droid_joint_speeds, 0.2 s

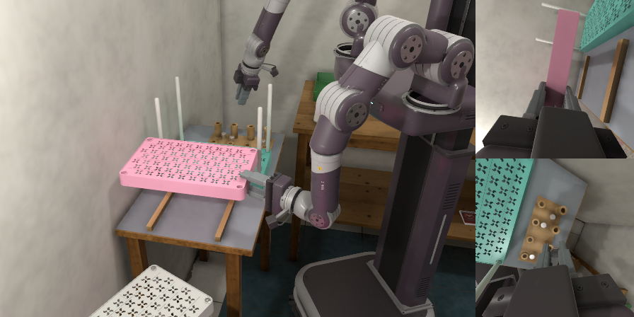R joints 32 3 85 68 -58 10 19, 362 -415 182, 18 -28 -94, 7 -95 30, 17. L joints 11 70 55 59 -61 -92 -93, 478 72 165, 65 -76 1, 0 -2 -100, 34. Torso joints 799. Base. Camera 738 990 819, -21 -83 -52, -97 25 -1

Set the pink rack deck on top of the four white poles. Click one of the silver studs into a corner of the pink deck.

[0.09, 0.03, -1.47, 1.36, 0.58, -0.02, -0.73, 1.00, 0.00, -1.06, 0.30, 0.77, 0.00, 0.00, -0.01, 1.00, 0.000, 0.000, 0.000, 0.00]
